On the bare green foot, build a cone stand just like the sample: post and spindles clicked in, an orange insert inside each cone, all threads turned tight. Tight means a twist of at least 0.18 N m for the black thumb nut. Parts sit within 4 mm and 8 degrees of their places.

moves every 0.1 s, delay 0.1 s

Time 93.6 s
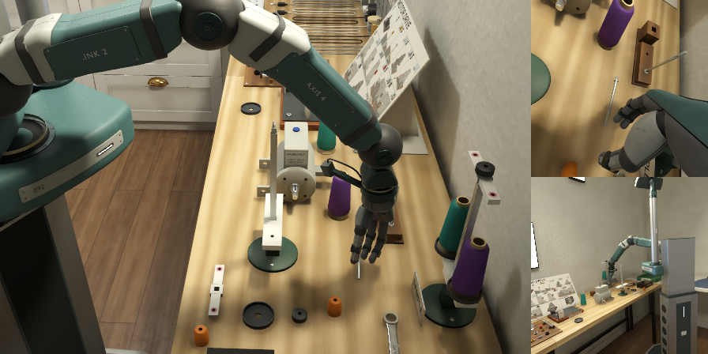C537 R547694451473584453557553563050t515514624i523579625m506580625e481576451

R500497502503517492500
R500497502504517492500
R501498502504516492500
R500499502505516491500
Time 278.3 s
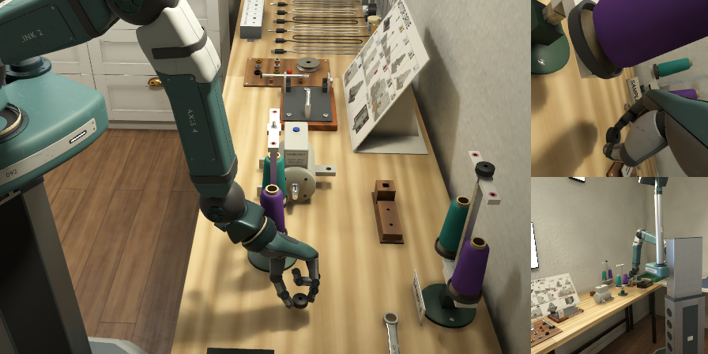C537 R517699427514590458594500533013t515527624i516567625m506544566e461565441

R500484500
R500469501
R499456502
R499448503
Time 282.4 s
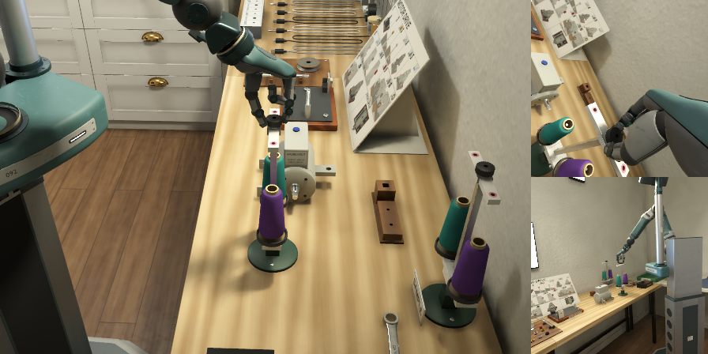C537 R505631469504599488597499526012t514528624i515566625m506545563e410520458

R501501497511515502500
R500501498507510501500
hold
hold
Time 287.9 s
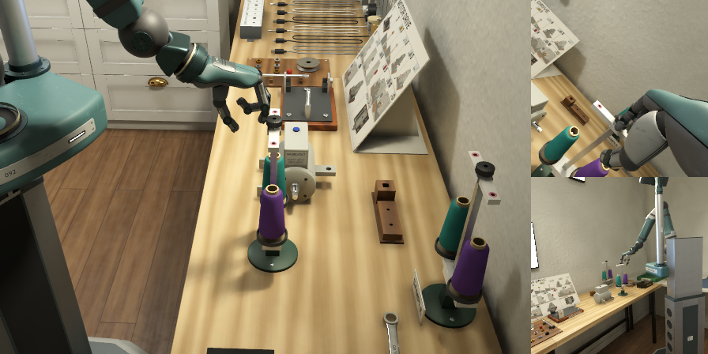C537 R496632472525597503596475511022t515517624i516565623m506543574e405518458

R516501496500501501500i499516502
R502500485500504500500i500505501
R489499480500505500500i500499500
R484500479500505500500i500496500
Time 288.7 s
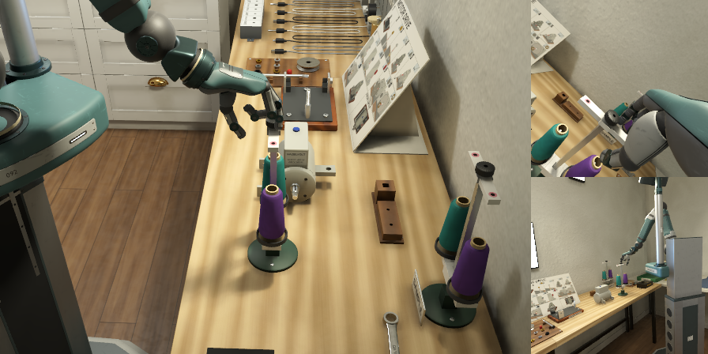C537 R497633464524597501597476504029t515517624i514578625m506543574e404518456

R498500500
R490500499
R484500499
R489500506500498500500i500501500
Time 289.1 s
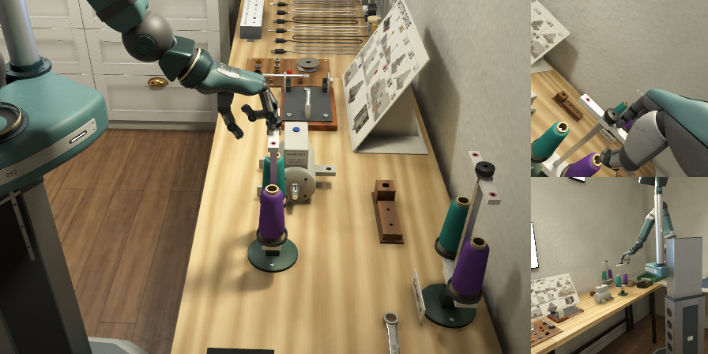C537 R495633464524597501597476504026t515517624i515572625m506543574e401518456

R498501514500496500500i500504500
R510501520500495500500
R518500522500495500500i500503500
R523500518500496500500i500509501
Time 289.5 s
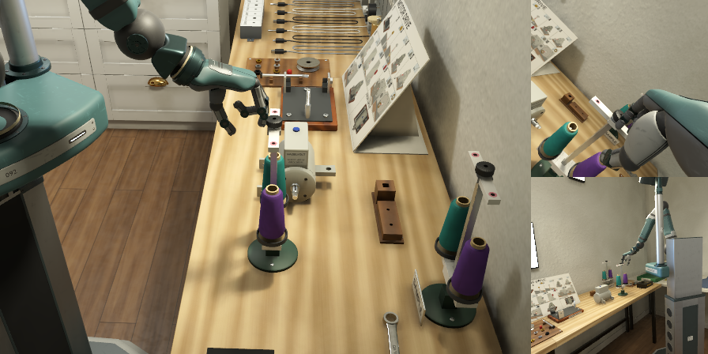C537 R494632469524597502597475509023t515517624i516566624m506543574e403518457

R524501509i499514502
R515501496500501500500i498514502
R501500486500504500500i499503500
R489499480500505500500i500498500
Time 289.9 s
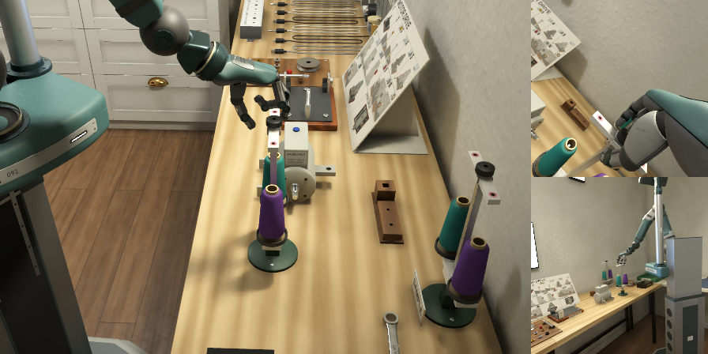C537 R502633471524597502596476510029t515517624i515580626m506543574e407519458

R483499478500505500500
R479500483500504500500i500493500
R478500491i501488499
R485500504500499500500i501488499
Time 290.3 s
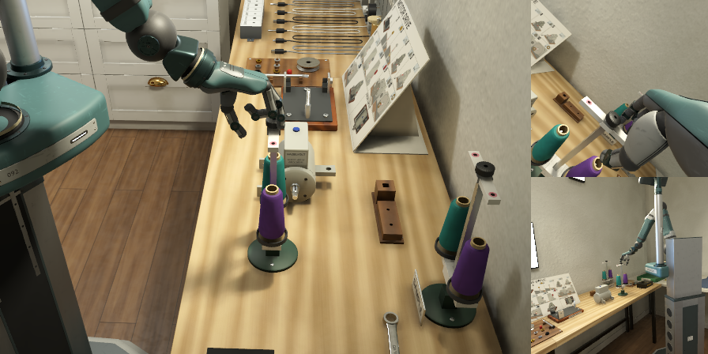C537 R495633464524597501597476504030t515517624i514581626m506543574e401518456

R498500514500496500500i500497500
R510501520500495501500i500501500
R517501521500495501500i500503500
R522501518500496500500i500509501
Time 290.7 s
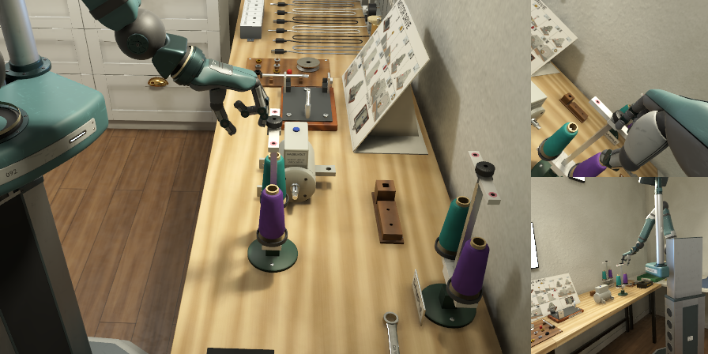C537 R494632469524597502597476509023t515517624i516566624m506543574e403518457

R524501510i499514502
R516501496500501500500i499515502
R502500485500503500500i500504500
R489499480500505500500i500499500
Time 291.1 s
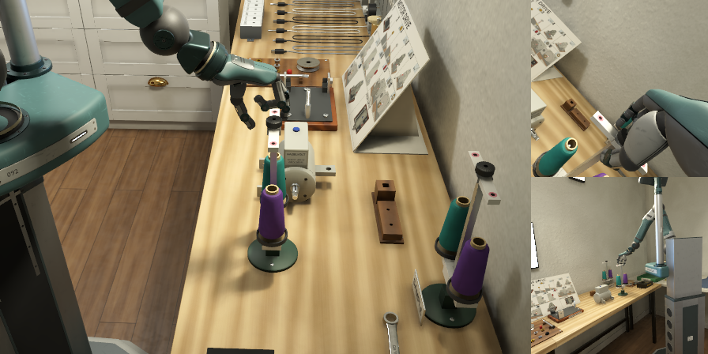C537 R502633471524597502597476510029t515517624i515580626m506543574e407519458

R483500479500506500500i500497500
R479500483500504500500i499493500
R478500490i500488500
R485500504500499500500i501488499
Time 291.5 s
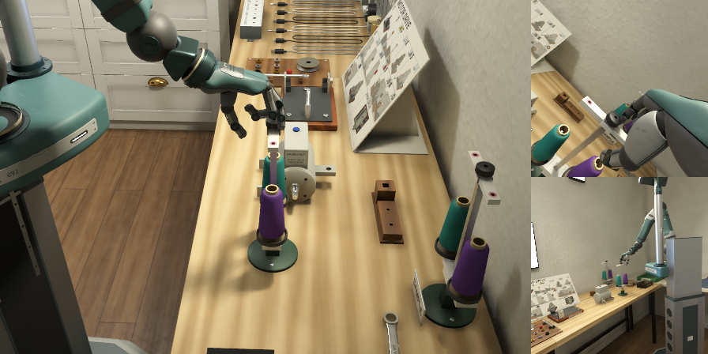C537 R495633464524597501597476504030t515517624i514581626m506543574e402518456

R498500515500496500500i501496499
R510501520500495500500i500501500
R517500521500495500500
R522501517500496500500i500510502
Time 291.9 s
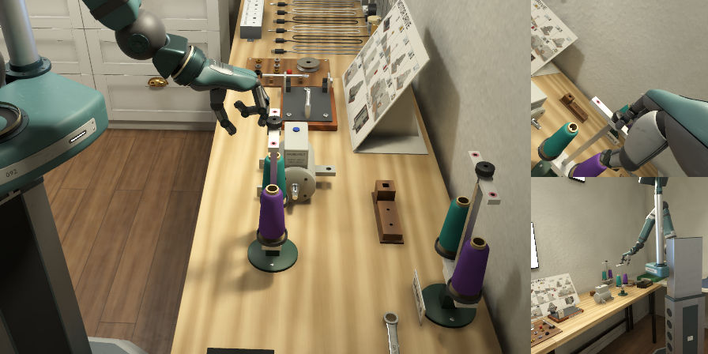C537 R495633471524597503596475510022t515517624i516565624m506543574e403518457

R524501510i499514502
R515501496500501501500i499516502
R502500485500504500500i499504500
R489499480500505499500i500498500
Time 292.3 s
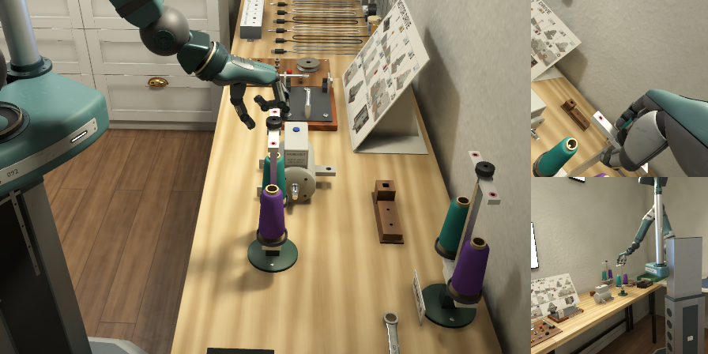C537 R502633471524597502597476510029t515517624i515580626m506543574e407519458

R483500479500505500500
R480501483500504501500i500493499
R478500490i501488499
R484499504500499500500i501488499
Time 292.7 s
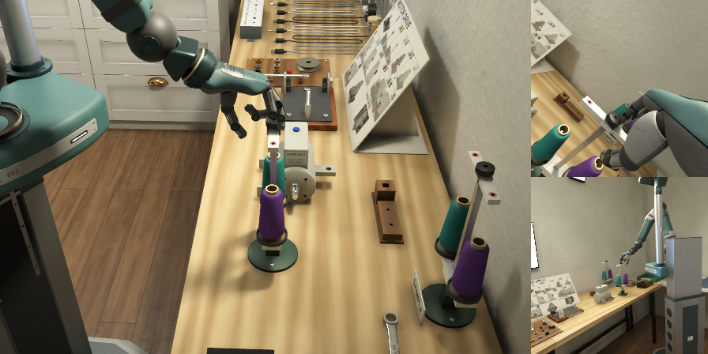C537 R494633464524597501597476504028t515517624i515578625m506543574e402518456

R497500515500496500500i500497500
R510501520500495500500i500501500
R518501521500495500500
R522501517500496500500i500509501
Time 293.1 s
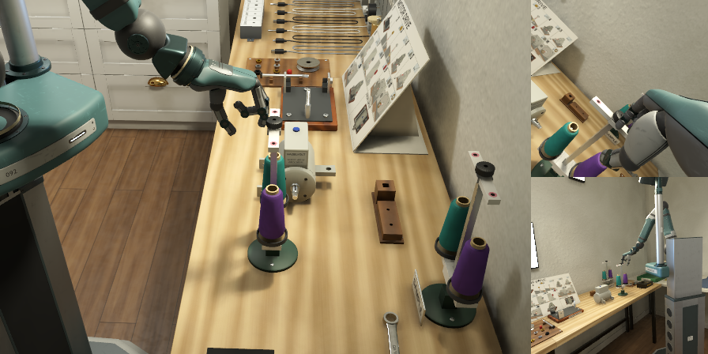C537 R494633469524597502597476509023t515517624i516566624m506543574e403518457

R524501511i499514502
R516501504i498516502
Ri499504501
Ri500498500
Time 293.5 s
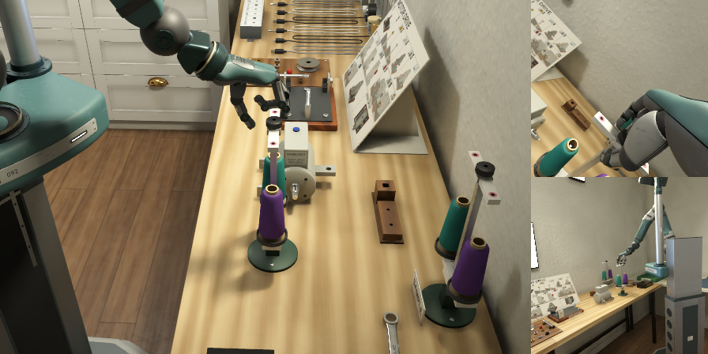C537 R502633473524597503596476511030t515517624i515580626m506543574e408519458

hold
hold
hold
R500499492500502500500
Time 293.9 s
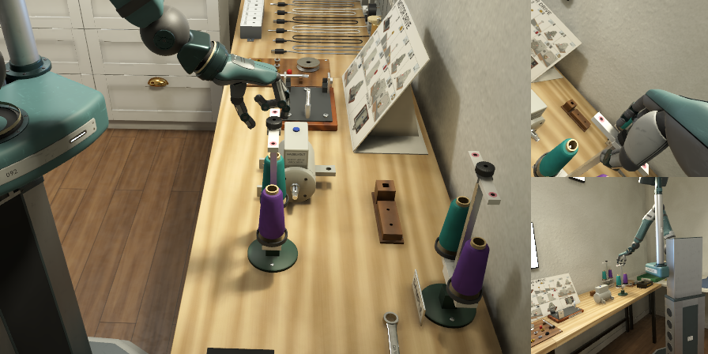C537 R502633473524597503596476511028t515517624i515577625m506543574e408519458

R498498484500504500500
R491499478500505500500
R483500477500505500500
R478500483500504500500i500494500
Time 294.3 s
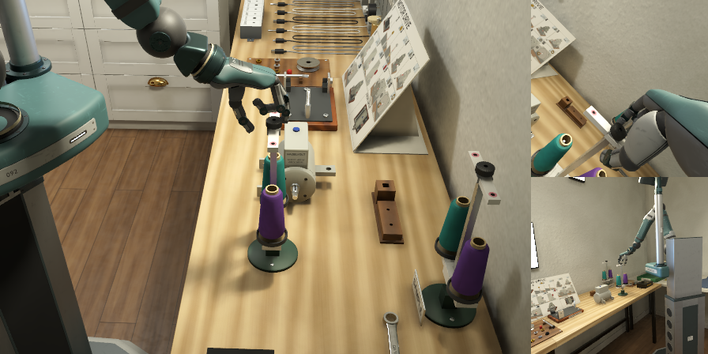C537 R500633467524597502597476506031t515517624i515584626m506543574e405518457

R478500491i500489500
R486500504499499500500i501489499
R498500514499496500500i500497499
R510501520500495501500i500501500
